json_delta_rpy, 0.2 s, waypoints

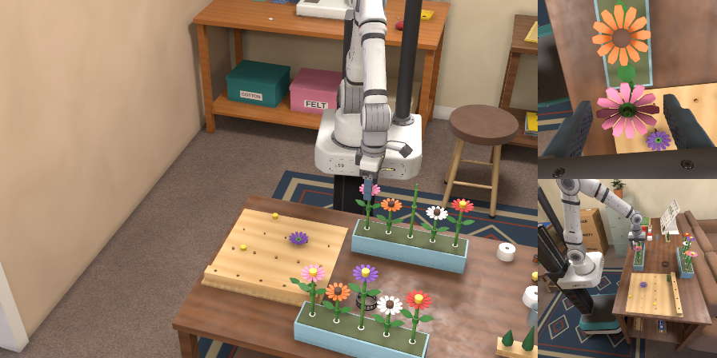R 481 67 211, -1 0 -100, 99 -17 -1, 68. Base. Camera 1943 80 1279, -80 -16 -58, -18 98 -3

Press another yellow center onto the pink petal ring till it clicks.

{"arm": {"position": {"x": -1.1, "y": -4.3, "z": 17.1}, "grip": 0.28}}
